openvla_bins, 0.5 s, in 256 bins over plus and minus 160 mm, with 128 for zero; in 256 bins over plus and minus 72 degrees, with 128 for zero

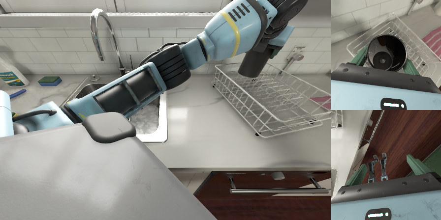R 424 102 85, 0 70 71, 71 50 -50, 110. L 375 -233 474, 45 11 88, 76 47 -45, 83. Camera 1319, 0 -71 -71

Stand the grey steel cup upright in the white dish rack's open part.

128 128 128 128 128 128 255 124 150 155 128 128 128 159
